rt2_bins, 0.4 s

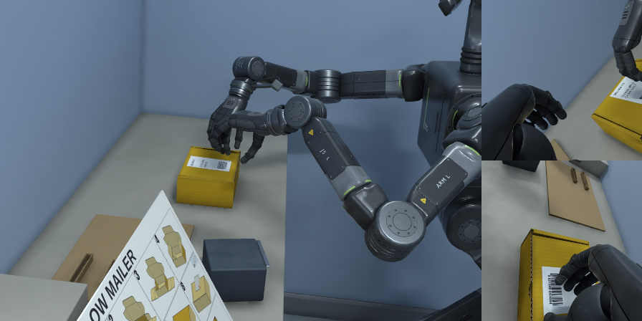R 587 -60 939, -6 -2 -100, 48 88 -5, 36, tips 15 21 125, 21 72 125, 4 72 125, -12 73 122, -27 75 109. L 567 156 1016, 37 -20 -91, -80 43 -42, 54, tips 15 -12 125, 21 -81 125, 4 -82 125, -13 -82 122, -27 -84 110. Base. Camera 491 1449 1502, 4 -93 -37, -99 -8 8

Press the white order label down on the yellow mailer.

0 118 71 160 138 117 117 142 128 126 128 128 130 128 128 130 128 128 130 128 128 130 128 128 127 128 128 128 128 110 128 128 128 128 128 128 128 128 128 128 128 128 128 128 128 128 128 128
